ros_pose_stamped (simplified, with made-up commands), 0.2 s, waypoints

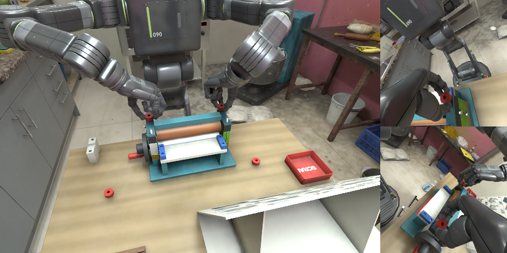R 460 -126 1062, 0 0 -100, -15 99 0, 18, tips 16 32 123, 24 64 125, 6 65 125, -9 40 62, -21 39 55. L 465 98 1061, 0 1 -100, 95 31 0, 17, tips 15 -32 124, 24 -63 125, 6 -65 125, -10 -40 62, -21 -40 55. Base. Camera 965 -115 1429, -75 17 -64, 23 97 -1
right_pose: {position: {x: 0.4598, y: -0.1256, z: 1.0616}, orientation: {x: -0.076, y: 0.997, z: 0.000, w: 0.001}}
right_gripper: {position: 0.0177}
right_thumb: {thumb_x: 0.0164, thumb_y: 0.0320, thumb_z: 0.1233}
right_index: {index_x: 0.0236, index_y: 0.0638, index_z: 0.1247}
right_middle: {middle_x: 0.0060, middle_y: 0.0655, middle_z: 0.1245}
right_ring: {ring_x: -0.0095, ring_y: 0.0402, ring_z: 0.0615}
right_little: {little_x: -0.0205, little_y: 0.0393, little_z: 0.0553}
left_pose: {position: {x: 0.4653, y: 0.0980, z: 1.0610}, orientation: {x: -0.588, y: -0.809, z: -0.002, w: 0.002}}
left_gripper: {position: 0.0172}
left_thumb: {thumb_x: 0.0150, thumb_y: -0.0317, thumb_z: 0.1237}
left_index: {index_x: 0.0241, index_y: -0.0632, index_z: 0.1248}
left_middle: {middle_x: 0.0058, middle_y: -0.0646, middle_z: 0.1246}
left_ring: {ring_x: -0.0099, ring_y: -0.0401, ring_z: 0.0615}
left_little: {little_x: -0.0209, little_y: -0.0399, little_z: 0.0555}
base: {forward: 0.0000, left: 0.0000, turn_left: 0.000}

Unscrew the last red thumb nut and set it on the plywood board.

right_pose: {position: {x: 0.4600, y: -0.1239, z: 1.0613}, orientation: {x: -0.286, y: 0.958, z: 0.001, w: 0.001}}
right_gripper: {position: 0.0027}
right_thumb: {thumb_x: 0.0162, thumb_y: 0.0432, thumb_z: 0.1203}
right_index: {index_x: 0.0230, index_y: 0.0579, index_z: 0.1233}
right_middle: {middle_x: 0.0060, middle_y: 0.0590, middle_z: 0.1225}
right_ring: {ring_x: -0.0095, ring_y: 0.0402, ring_z: 0.0587}
right_little: {little_x: -0.0206, little_y: 0.0394, little_z: 0.0541}
left_pose: {position: {x: 0.4647, y: 0.0986, z: 1.0613}, orientation: {x: -0.403, y: -0.915, z: 0.000, w: 0.001}}
left_gripper: {position: 0.0022}
left_thumb: {thumb_x: 0.0165, thumb_y: -0.0486, thumb_z: 0.1180}
left_index: {index_x: 0.0225, index_y: -0.0550, index_z: 0.1223}
left_middle: {middle_x: 0.0057, middle_y: -0.0558, middle_z: 0.1217}
left_ring: {ring_x: -0.0099, ring_y: -0.0405, ring_z: 0.0588}
left_little: {little_x: -0.0207, little_y: -0.0399, little_z: 0.0543}
base: {forward: 0.0000, left: -0.0001, turn_left: 0.000}
